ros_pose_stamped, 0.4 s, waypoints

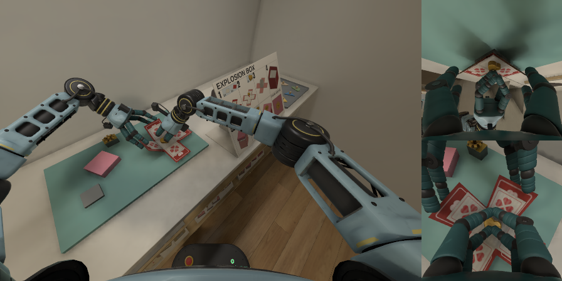R 526 200 864, 11 63 -77, 98 -17 0, 0, tips 19 -2 130, 19 7 131, -19 5 130, -19 -5 130. L 519 250 891, 2 -66 -75, 100 3 0, 110, tips 19 63 131, 19 -63 131, -19 -64 131, -19 64 131. Base. Camera 130 2 1281, 66 0 -75, 0 -100 0
right_pose: {position: {x: 0.5259, y: 0.1995, z: 0.8642}, orientation: {x: -0.720, y: -0.605, z: -0.261, w: 0.218}}
right_gripper: {position: 0.0000}
right_thumb: {thumb_x: 0.0186, thumb_y: -0.0025, thumb_z: 0.1299}
right_index: {index_x: 0.0186, index_y: 0.0067, index_z: 0.1309}
right_middle: {middle_x: -0.0186, middle_y: 0.0046, middle_z: 0.1300}
right_ring: {ring_x: -0.0186, ring_y: -0.0046, ring_z: 0.1300}
left_pose: {position: {x: 0.5185, y: 0.2502, z: 0.8906}, orientation: {x: 0.651, y: 0.673, z: -0.244, w: 0.252}}
left_gripper: {position: 0.1104}
left_thumb: {thumb_x: 0.0186, thumb_y: 0.0635, thumb_z: 0.1315}
left_index: {index_x: 0.0186, index_y: -0.0631, index_z: 0.1314}
left_middle: {middle_x: -0.0186, middle_y: -0.0643, middle_z: 0.1308}
left_ring: {ring_x: -0.0186, ring_y: 0.0643, ring_z: 0.1308}
base: {forward: 0.0000, left: 0.0000, turn_left: 0.000}

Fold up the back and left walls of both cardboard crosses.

right_pose: {position: {x: 0.5263, y: 0.1988, z: 0.8594}, orientation: {x: -0.721, y: -0.604, z: -0.260, w: 0.218}}
right_thumb: {thumb_x: 0.0186, thumb_y: 0.0222, thumb_z: 0.1128}
right_index: {index_x: 0.0186, index_y: -0.0318, index_z: 0.1003}
right_middle: {middle_x: -0.0186, middle_y: -0.0314, middle_z: 0.1006}
right_ring: {ring_x: -0.0186, ring_y: 0.0314, ring_z: 0.1006}
left_pose: {position: {x: 0.5197, y: 0.2369, z: 0.8960}, orientation: {x: 0.647, y: 0.667, z: -0.255, w: 0.267}}
left_gripper: {position: 0.1101}
left_thumb: {thumb_x: 0.0183, thumb_y: 0.0632, thumb_z: 0.1315}
left_index: {index_x: 0.0186, index_y: -0.0633, index_z: 0.1311}
left_middle: {middle_x: -0.0186, middle_y: -0.0632, middle_z: 0.1314}
left_ring: {ring_x: -0.0186, ring_y: 0.0634, ring_z: 0.1309}
